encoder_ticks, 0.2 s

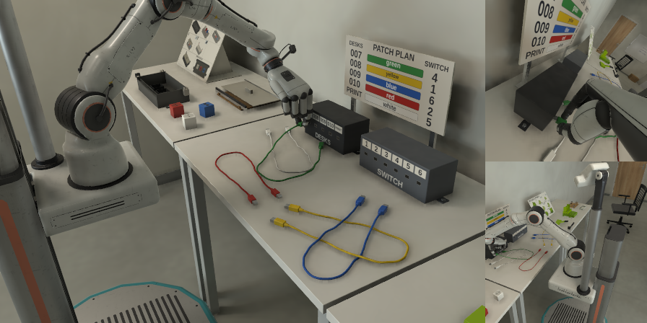R joints -18 44 80 -66 78 104, 736 61 63, 13 -2 -99, 10 -99 3, 2, tips 22 49 177, 23 80 178, 10 64 89, -14 61 80, -31 59 72. Torso joints 488. Base. Camera -31 -1128 663, 36 81 -47, 89 -44 -7
1844,2544,2955,1295,2941,3234,2,22,49,177,23,80,178,10,64,89,-14,61,80,-31,59,72,488,0,0,2048

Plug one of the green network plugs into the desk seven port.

1845,2551,2943,1295,2944,3229,0,23,63,173,25,67,173,10,64,89,-15,61,80,-30,59,72,488,0,0,2048
